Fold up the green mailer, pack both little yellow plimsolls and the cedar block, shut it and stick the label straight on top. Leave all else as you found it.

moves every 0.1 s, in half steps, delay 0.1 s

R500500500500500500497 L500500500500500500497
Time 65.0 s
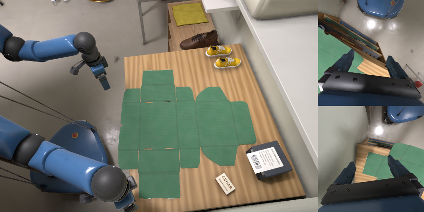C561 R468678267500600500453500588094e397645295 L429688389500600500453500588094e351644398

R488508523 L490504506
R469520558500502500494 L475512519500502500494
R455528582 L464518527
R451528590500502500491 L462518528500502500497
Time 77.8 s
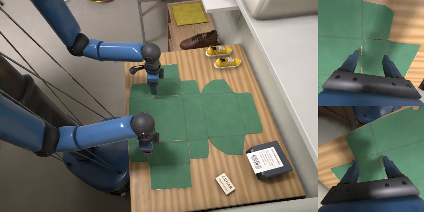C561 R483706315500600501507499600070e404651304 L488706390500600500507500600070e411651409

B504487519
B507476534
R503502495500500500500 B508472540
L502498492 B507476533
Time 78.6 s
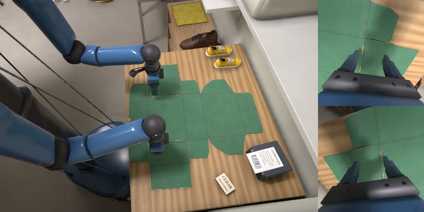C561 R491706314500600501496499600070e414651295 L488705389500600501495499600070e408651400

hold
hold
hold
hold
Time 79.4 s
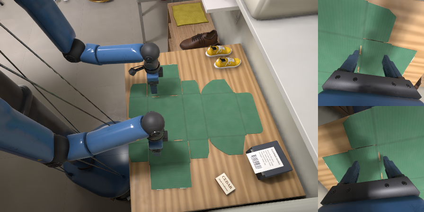C561 R491706316500600500496500600070e414651296 L487706391500600500495500600070e408651401

R496550494 L499550493500502500500
R502528496 L502526496
R512512504500498500500 L505512503500498500500
R521504511500496500500 L509506509498494499500
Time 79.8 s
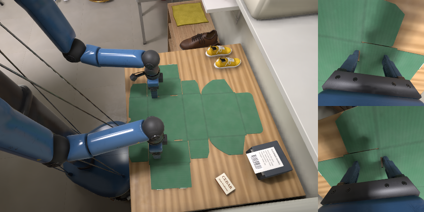C561 R491715315500600500495500600070e413651296 L487715390500600500496500600070e408651401

R535504515500494500500 L517506515498492499500
R545504518500492500500 L522506518500492500500
R543504517500492500500 L523508516500494500500
R531502513500494500500 L519504512500496500500
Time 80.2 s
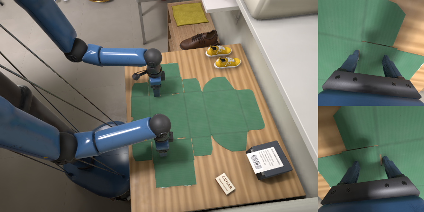C561 R497715318500600500491500600070e420651297 L490715392500600500490500600070e411651401

R519490507 L512494508
R501478498 L497480505498498499500
R463470480503500499500 L459470511496498498500
R425472463506500501500 L420470518494500499500
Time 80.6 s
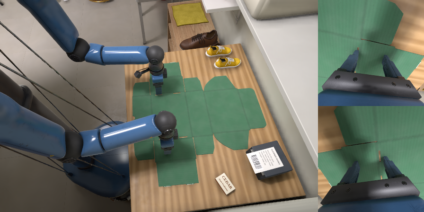C561 R500712318500600500489500599070e423650298 L491712394500600499488501599070e412651401

R407472454509500500500 L398472521492500498500
R411474454507500499500 L403474521492500498500
R446484473 L442486514
R486496493501500503500 L484498505
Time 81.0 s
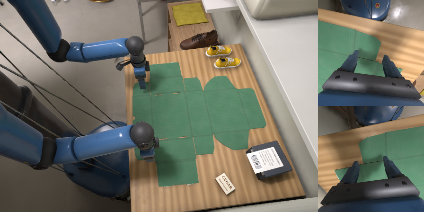C561 R481706309501600506489494599070e404651294 L471707399502600494488507599070e392651402

hold
hold
hold
L496498498
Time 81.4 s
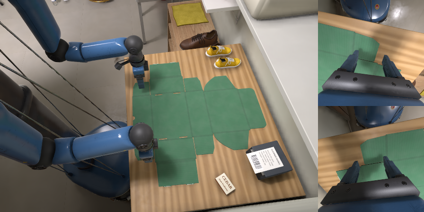C561 R482707309499600506489494599070e402651294 L471707399501600494488507599070e390651402

R494498499 L493496496
R493498496 L493496496
L497498496
R501500498
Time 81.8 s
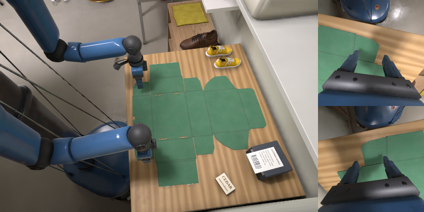C561 R480706309499600506489494599070e402651294 L470706398501600494488506599070e390651402

hold
hold
R498498499 L497498501
R495492497500498500500 L490492497
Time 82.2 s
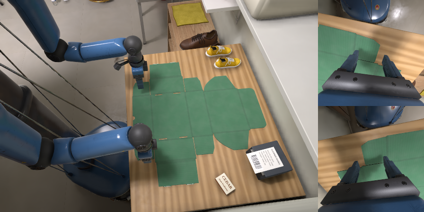C561 R480706309499600506489494599070e402651294 L470706398501600494488506599070e390651402

R492488494 L486486493500498500500
R494490495500498500500 L489490495
hold
hold
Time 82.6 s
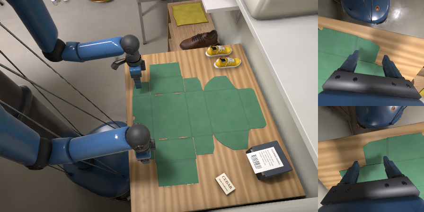C561 R479704308499600506487494599070e401651294 L468704397501600494488506599070e388651402

hold
hold
R502500501
L502500501
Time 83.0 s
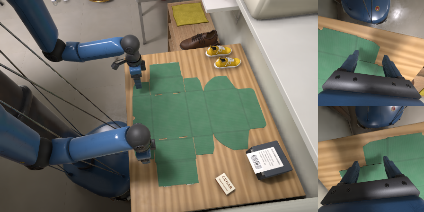C561 R479705308499600506487494599070e401651294 L468705397501600494488506599070e388651402

R502500501 L504502502
hold
hold
hold
R500500500 B500501497
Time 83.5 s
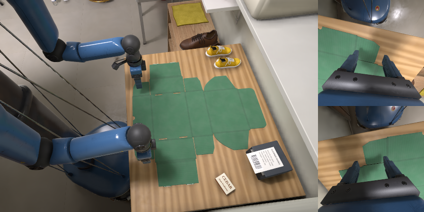C561 R480705308499600506487494599070e401651294 L468705398501600494488506599070e388651402

B499508488
B499516478
B499517477
B499509487
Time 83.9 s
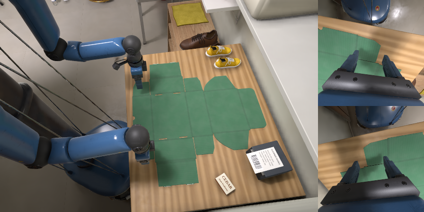C561 R478705307499600506491494599070e399651296 L470705397501600494491506599070e389651405

hold
L501498494
hold
hold
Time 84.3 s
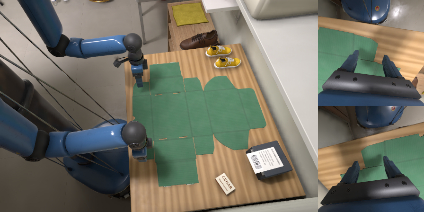C561 R476704309500600505493495600070e397651299 L470705399501600493493507600070e390651408

hold
hold
hold
hold
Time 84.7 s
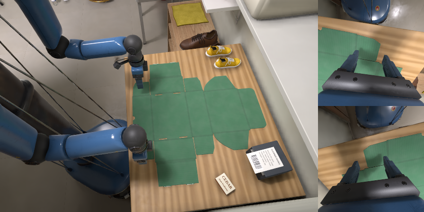C561 R476705307499600506493494600070e397651298 L470705398501600494493506600070e390651407

hold
R500532500 L501530489
R499562506 L500558487502500501500
R499554511 L498552490
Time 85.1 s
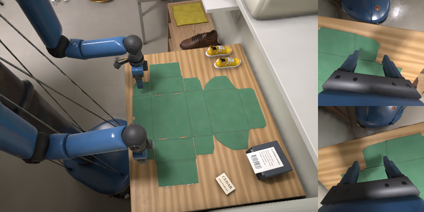C561 R476707308499600506493494600070e397651298 L470707397501600494493506600070e390651407

R499532511 L499532493
R500514509 L501514494
R499504511 L501504489
R498504513 L502504487
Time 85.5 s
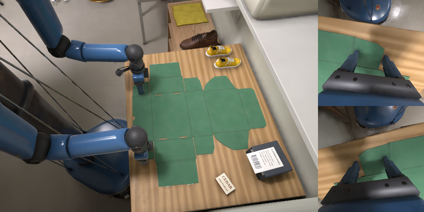C561 R476715310500600505493495600071e398651298 L470715396500600495493505600070e391651408

R499504511 L501502489
R500502509504500500500 L502502492
R501500507 L503500495
R499496506 L502494496
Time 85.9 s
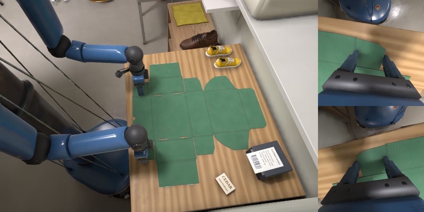C561 R476715311500600504493496600071e398651298 L470715394500600496493504600071e391651408

R499490506 L500488496
R501482507 L501482494
R501478507 L500478491
R499472511 L501472489
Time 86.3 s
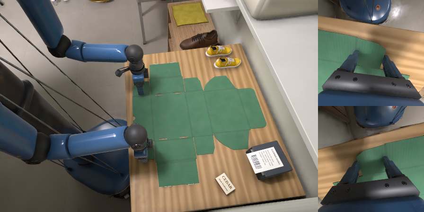C561 R476713311500600505493495600071e397651298 L470713394500600495493505600071e391651408

R497470514 L501468485
R498468517 L503468481
R498466521 L503468477
R497466528 L503468472
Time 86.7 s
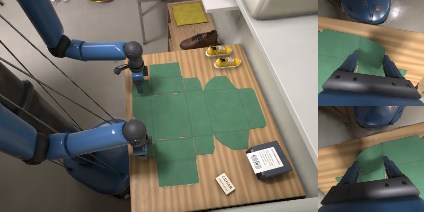C561 R476707313500600505493495600071e397651298 L470707393500600496493504600071e392651408

R498470530504500500487 L503468468496500500487
R498474530 L503472468
R499478529504500500473 L503478470496502500473
R497494532 L502492470
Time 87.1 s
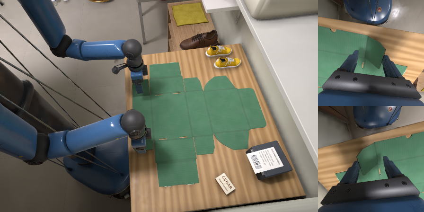C561 R476700317500600504493496600064e399651297 L471699388500600496492504600066e394651408

R498512535506498501481 L503512468494502499478
R497520541510498503500 L503522462488500501500
R497532550516500504500 L503532453483500503500
R497542555524500505500 L503540444477502502500
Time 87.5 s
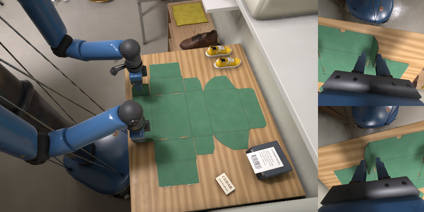C561 R475695324501600505493495600031e401651298 L471695382502600495492505600030e397651408

R497550556530500506500 L504550442470502501500
R497562550531500504500 L503562450469500500500
R499568538528500503500 L503568462473498500500
R503538535523500498500 L507538463477500497500
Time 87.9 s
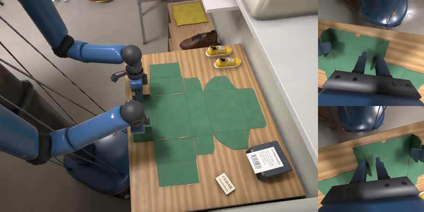C561 R474702335497597523494477597030e400652297 L471702370501597477493523597030e396652408

R496532527514500498500 L499530475486500497500
R494528517 L496528485
R496522509503498499500 L497524492
R500516504 L500514496498502499500
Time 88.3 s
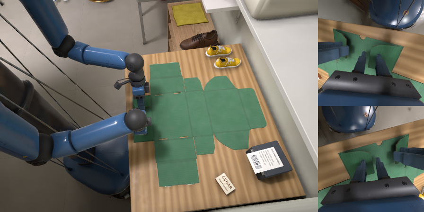C561 R474710341497594534494466594030e400652297 L472710364502594467493533594030e395651408

R503504499500500500500 L503502499500500500500
R504476491490502497500 L503476508509500500500
R504450478481500493500 L500450522520500496500
R503442457476500490500 L497442543526500493500
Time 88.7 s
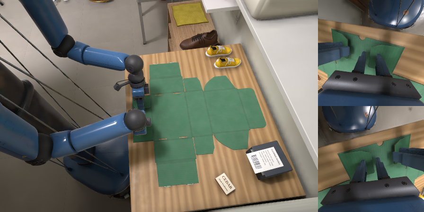C561 R474709341498595531493469595030e400651297 L472709364502595469493531595030e395651408

R504446437471502486505 L494446562529498490506
R510444427474502480500 L498444575528498485500
R522444424481502479514 L510444579522498482514
R554462435490502488500 L543460571513498491500
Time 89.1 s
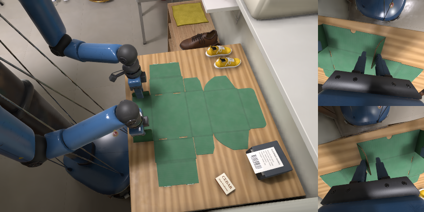C561 R476697329509599513492488599030e396651296 L472696377511599489494512599030e391651410

R587484451495500497521 L577484561506500501514
R608496467496500503500 L601498552503500504500
R613504476497500505505 L608504543502500505505
R610510481499500506500 L605510536501500507500
